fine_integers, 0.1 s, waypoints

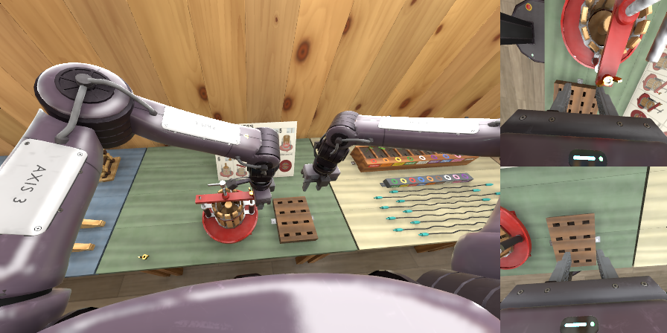R 439 -282 221, 0 1 -100, -2 -100 -1, 44. L 402 -70 230, 0 0 -100, 100 6 0, 43. Base. Camera 132 -12 778, 61 -6 -79, -10 -99 0
43929,-28154,22101,-31357,371,29,4384,40238,-7000,22959,21486,22886,6,4272,0,0,0

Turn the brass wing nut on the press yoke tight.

43971,-28076,22115,-31355,364,115,4384,39466,-3785,22996,21745,22668,-5,4255,40,27,3
